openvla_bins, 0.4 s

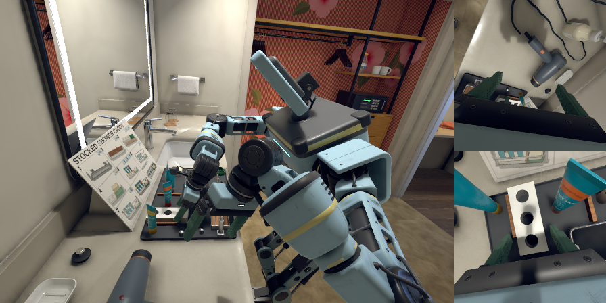R -178 215 767, -52 80 31, -10 -41 90, 78. L -34 181 467, -48 82 31, -75 -20 -63, 110. Base. Camera 567, 8 -91 -41

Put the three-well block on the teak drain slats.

127 134 131 128 127 130 180 128 128 128 128 128 128 255 128 128 128
